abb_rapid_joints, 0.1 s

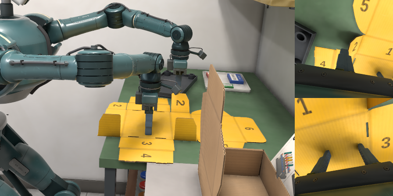R joints 97 19 -101 88 -83 81 -113, 478 -41 815, 1 0 -100, 1 -100 0, 74. L joints 108 26 -114 67 111 -82 37, 577 187 872, 1 1 -100, 1 -100 -1, 0. Torso joints 257. Base. Camera 485 -1195 1293, -1 95 -32, 100 3 5
T_ROB_R: MoveAbsJ [96.9,18.5,-101.2,87.6,-83.5,81.1,-112.8], vmax, fine, tool0;
T_ROB_R: g_MoveTo 74.4;
T_ROB_L: MoveAbsJ [107.8,25.6,-114.1,66.5,110.8,-82.1,36.7], vmax, fine, tool0;
T_ROB_L: g_MoveTo 0.0;
Set_torso [256.7];
Set_base [0.0,0.0,0.0];

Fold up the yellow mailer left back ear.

T_ROB_R: MoveAbsJ [94.9,18.4,-102.4,87.1,-84.5,79.2,-113.1], vmax, fine, tool0;
T_ROB_R: g_MoveTo 74.0;
T_ROB_L: MoveAbsJ [107.5,21.0,-113.2,63.9,112.1,-82.6,38.5], vmax, fine, tool0;
T_ROB_L: g_MoveTo 0.8;
Set_torso [255.6];
Set_base [-0.1,-0.1,0.0];
